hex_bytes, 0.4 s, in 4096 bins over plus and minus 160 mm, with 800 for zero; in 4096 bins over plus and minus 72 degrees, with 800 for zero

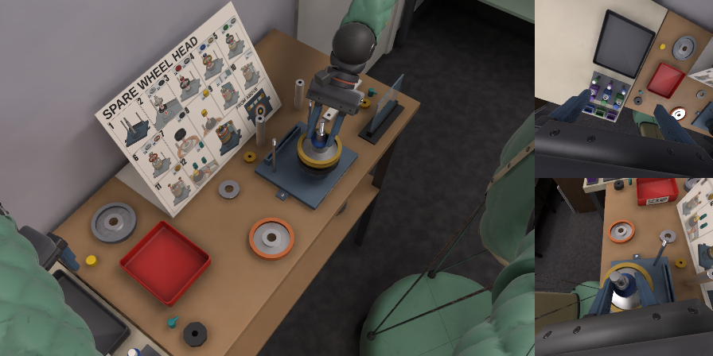R 107 907 682, -30 76 -57, -88 1 48, 37. L -331 717 251, 0 100 0, 47 0 88, 110. Camera 1903, -1 84 54, 100 1 0

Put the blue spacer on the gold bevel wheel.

7868008948037FE8018648057FD804800800800000
